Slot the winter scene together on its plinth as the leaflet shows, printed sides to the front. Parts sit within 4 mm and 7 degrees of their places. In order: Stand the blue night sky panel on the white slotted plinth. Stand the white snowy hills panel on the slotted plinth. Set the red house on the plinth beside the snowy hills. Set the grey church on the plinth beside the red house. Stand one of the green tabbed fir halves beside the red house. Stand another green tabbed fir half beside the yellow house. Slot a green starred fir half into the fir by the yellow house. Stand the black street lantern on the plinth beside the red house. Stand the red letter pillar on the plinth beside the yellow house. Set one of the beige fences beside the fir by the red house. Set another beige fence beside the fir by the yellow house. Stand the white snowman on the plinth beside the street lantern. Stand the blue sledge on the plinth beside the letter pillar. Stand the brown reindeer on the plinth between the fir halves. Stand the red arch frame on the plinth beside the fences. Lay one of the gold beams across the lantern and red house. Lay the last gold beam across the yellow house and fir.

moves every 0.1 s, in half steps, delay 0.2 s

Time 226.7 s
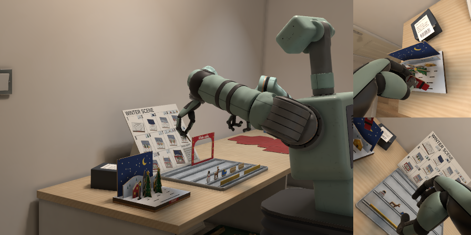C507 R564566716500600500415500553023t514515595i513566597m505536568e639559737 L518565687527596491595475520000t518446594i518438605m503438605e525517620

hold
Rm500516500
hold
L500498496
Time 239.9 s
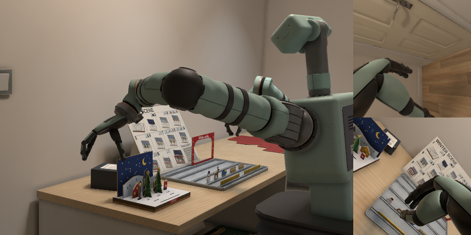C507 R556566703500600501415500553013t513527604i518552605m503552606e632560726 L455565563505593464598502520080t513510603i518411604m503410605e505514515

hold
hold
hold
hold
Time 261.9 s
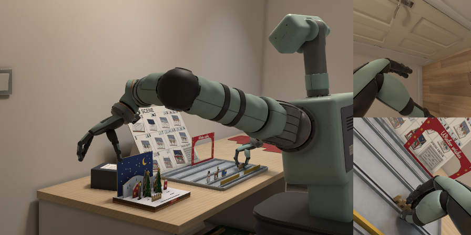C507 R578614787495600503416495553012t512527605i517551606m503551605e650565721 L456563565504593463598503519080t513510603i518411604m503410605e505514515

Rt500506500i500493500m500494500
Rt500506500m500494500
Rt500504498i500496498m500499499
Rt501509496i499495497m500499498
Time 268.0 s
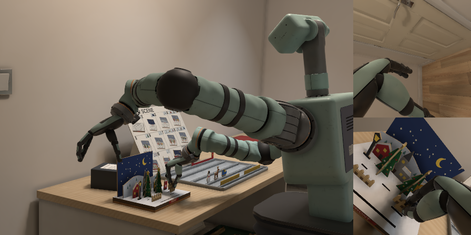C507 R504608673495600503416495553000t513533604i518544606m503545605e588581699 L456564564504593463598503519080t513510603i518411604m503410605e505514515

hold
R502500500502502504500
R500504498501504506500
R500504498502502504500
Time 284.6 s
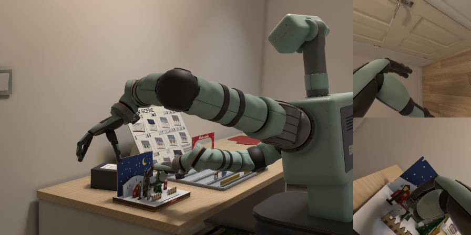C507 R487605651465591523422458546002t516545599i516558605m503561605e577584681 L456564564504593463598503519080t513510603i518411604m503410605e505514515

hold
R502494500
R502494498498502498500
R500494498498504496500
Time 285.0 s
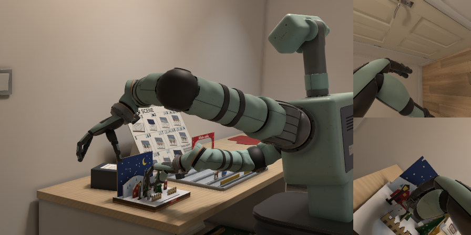C507 R487605652465591523422458546002t516545599i516558605m503561605e577584681 L456564564504593463598503519080t513510603i518411604m503410605e505514515

R500494500499506494500
R500494500497506494500
R500496500
R502498500
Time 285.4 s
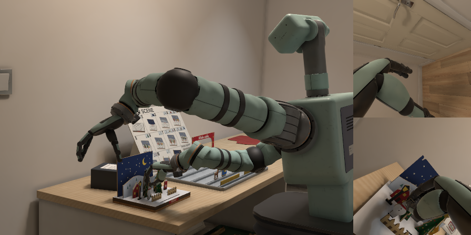C507 R487604651470593523422462550002t516545599i516558605m503561605e575584678 L456564564504593463598503519080t513510603i518411604m503410605e505514515

R502500500
R502500500
R504500500
R504502500
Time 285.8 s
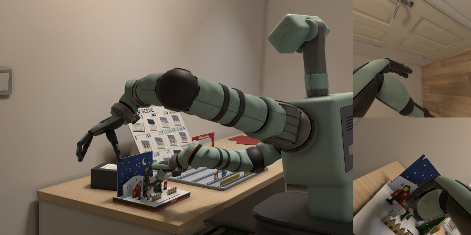C507 R486605651470593523422462550002t516545599i516558605m503561605e575584677 L456564564504593463598503519080t513510603i518411604m503410605e505514515

hold
hold
hold
R502502500500502498500
R500506498
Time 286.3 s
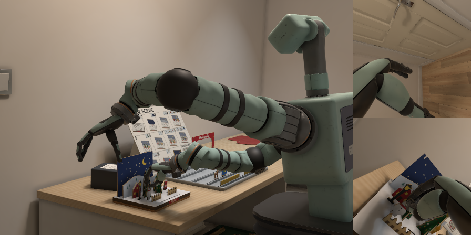C507 R487605651470593523422462550002t516545599i516558605m503561605e575585677 L456564564504593463598503519080t513510603i518411604m503410605e505514515

R500508498500502498500
R502506500
R504502500
hold
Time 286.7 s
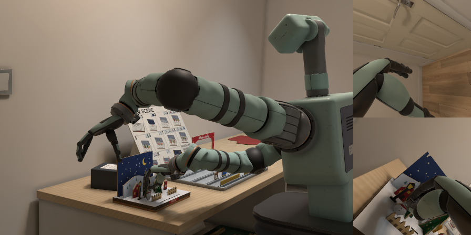C507 R486608651472593523422464551002t516545599i516558605m503561605e575585676 L456564564504593463598503519080t513510603i518411604m503410605e505514515

hold
hold
Rt498489505i499505500m500505500
Rt497485506
Rt498489504i500505500
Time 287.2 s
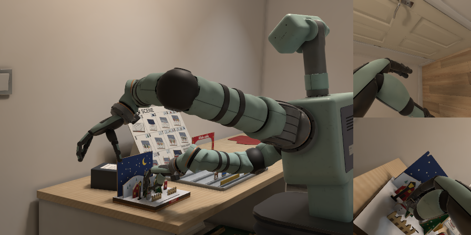C507 R486608651472593523422464551003t516544599i516558605m503561605e575585676 L456564564504593463598503519080t513510603i518411604m503410605e505514515

Rt499500500i501506500
Rt501506498i502504500
hold
Rt501504499
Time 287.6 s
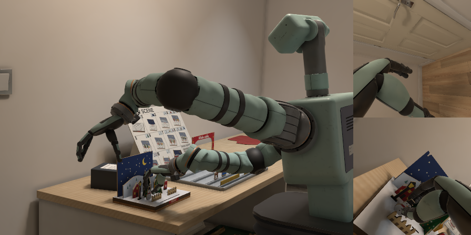C507 R486608651472593523422464551019t513534604i516565605m503566605e575585676 L456564564504593463598503519080t513510603i518411604m503410605e505514515

hold
hold
R502476502
R502450502e489486505
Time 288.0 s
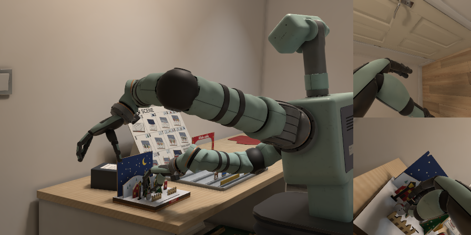C507 R486608651472593523422464551014t514539602i517566605m503566605e575585676 L456564564504593463598503519080t513510603i518411604m503410605e505514515

R504430500e486480502
R506420503e486482500
R514432516e495488507
R527452531e509500523
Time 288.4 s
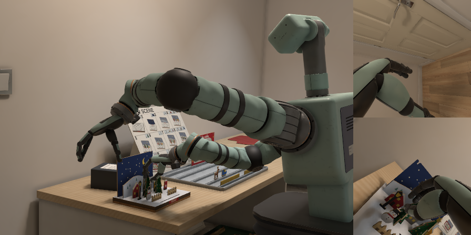C507 R487594651472593523422464551014t514539602i517566605m503566605e573582676 L456564564504593463598503519080t513510603i518411604m503410605e505514515

R544474555500500502500e531512542
R556492575e552520560
R565502584e563520568
R567508586500500502500e572516571
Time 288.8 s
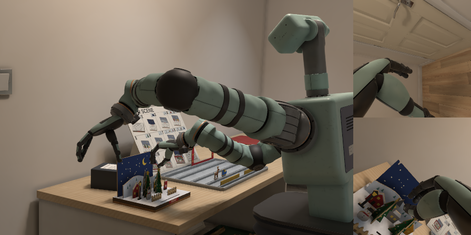C507 R495588662471593523422463551014t514539602i517566605m503566605e579584685 L456564564504593463598503519080t513510603i518411604m503410605e505513515

R567512586e580508572
R567512586502500500500e585500570
R569512586502500500500e591492569
R568512588500500502500e595484565
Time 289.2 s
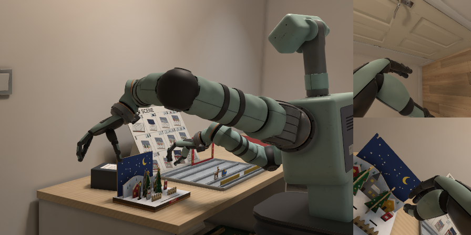C507 R509591681469592523422462550014t514539602i517566605m503566605e597586701 L456564564504593463598503519080t513510603i518411604m503410605e505514515

R566512588e600476560
R567510586500500502500e601468552
R567510586e604460544
R567512586502498502500e605454536
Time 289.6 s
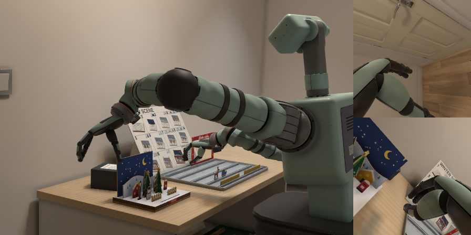C507 R523594701468592523423461550014t514539602i517566605m503566605e619581714 L456564565504593463598503519080t513510603i518411604m503410605e505514515

R567512586e602448528
R567512584500500502500e596444519
R567510584e589440512
R567512586500500502500e580438505
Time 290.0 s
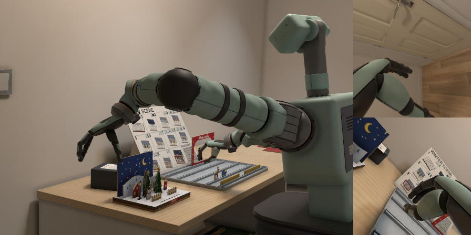C507 R538597720466591523423459549014t514539602i517566605m503566605e643570721 L456564565504593463598503519080t513510603i518411604m503410605e505514515

R565516586e568442500
R563520582e557452494
R556524571500500502500e543466493
R548524560
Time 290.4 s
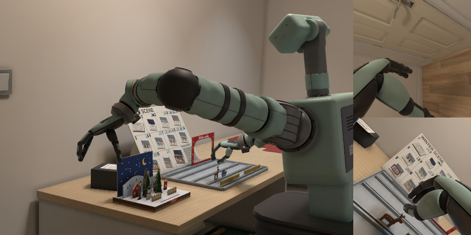C507 R552601739465591522423459549014t514539602i517566605m503566605e659557721 L456564565504593463598503519080t513510603i518411604m503410605e505514515

R532526540
R518524520502500500500
R507514507
hold
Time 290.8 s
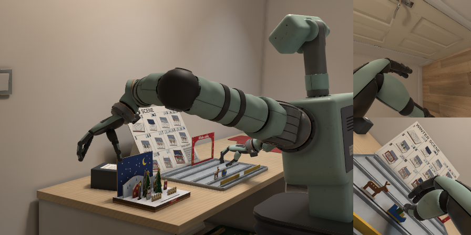C507 R559607748464591522423458548014t514539602i517566605m503566605e663555719 L456563565504593463598503519080t513510603i518411604m503410605e505514515

hold
hold
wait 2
R500498496
hold
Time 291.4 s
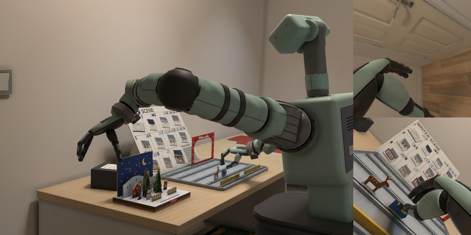C507 R559608749464591523424458549014t514539602i517566605m503566605e664556719 L456564565504593463598503519080t513510603i518411604m503410605e505514515

hold
hold
Rt501505498i500498500m500499500
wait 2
Rt500503498
